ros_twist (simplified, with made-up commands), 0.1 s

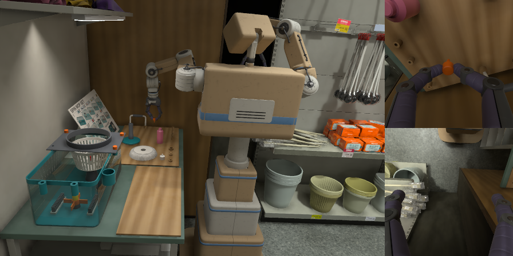R 395 -119 472, -1 0 -100, 0 100 0, 126, tips 0 -74 146, 0 74 147. L 394 448 130, 15 -5 -99, 32 95 0, 11, tips 0 13 146, 0 -15 146. Base. Camera -1216 330 711, 93 -7 -37, -5 -100 7

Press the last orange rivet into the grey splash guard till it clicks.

right_twist: {linear: {x: -0.016, y: 0.004, z: 0.008}, angular: {x: 0.00, y: 0.00, z: 0.00}}
right_gripper: {position: 0.126}
right_thumb: {thumb_x: 0.000, thumb_y: 0.000, thumb_z: 0.000}
right_index: {index_x: 0.000, index_y: 0.000, index_z: 0.000}
left_twist: {linear: {x: -0.012, y: 0.002, z: 0.004}, angular: {x: 0.00, y: 0.00, z: 0.00}}
left_gripper: {position: 0.000}
left_thumb: {thumb_x: 0.000, thumb_y: 0.000, thumb_z: 0.000}
left_index: {index_x: 0.000, index_y: 0.000, index_z: 0.000}
cmd_vel: {linear: {x: -0.181, y: 0.005}, angular: {z: 0.00}}
